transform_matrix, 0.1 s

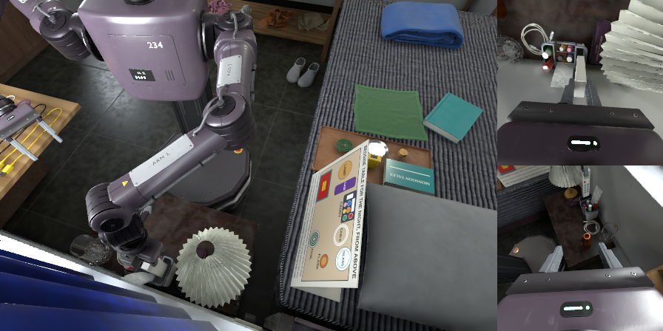R 307 -325 355, 40 58 -71, 82 -57 0, 70. L 585 6 231, 13 -4 -99, 26 96 0, 20. Base. Camera 717 295 973, -51 -3 -86, -4 100 -1
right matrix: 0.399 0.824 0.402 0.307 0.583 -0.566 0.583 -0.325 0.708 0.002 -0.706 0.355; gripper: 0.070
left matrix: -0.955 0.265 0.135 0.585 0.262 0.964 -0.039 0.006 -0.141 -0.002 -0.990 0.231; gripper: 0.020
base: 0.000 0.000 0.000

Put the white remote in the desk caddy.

right matrix: 0.399 0.824 0.402 0.307 0.583 -0.566 0.583 -0.325 0.708 0.002 -0.707 0.355
left matrix: -0.955 0.265 0.135 0.582 0.262 0.964 -0.039 0.006 -0.141 -0.002 -0.990 0.226; gripper: 0.011
